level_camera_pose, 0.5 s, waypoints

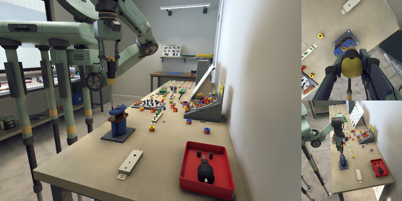R -147 39 611, 0 100 0, -84 0 -54, 31. Base. Camera 331, 0 26 97, 100 -1 0
R463510403500600500416500446031 B500500500

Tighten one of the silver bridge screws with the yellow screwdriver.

R463510403500600500510500400022
